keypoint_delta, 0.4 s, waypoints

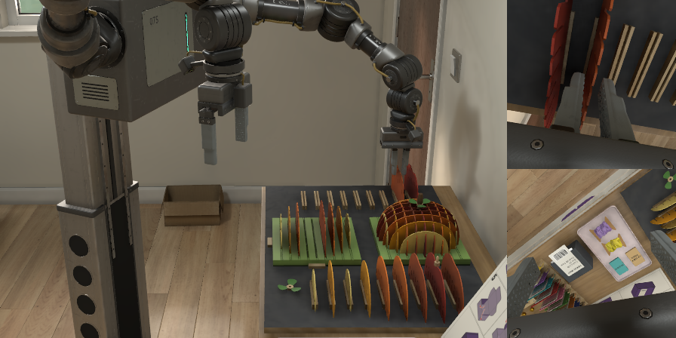R -54 439 1157, 0 100 0, 42 0 91, 110. L 396 774 1826, 0 100 0, -100 0 3, 16. Base. Camera 888, -1 39 92, 100 2 0

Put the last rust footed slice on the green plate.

R500500500 L500504500516501499484500500 B500500500
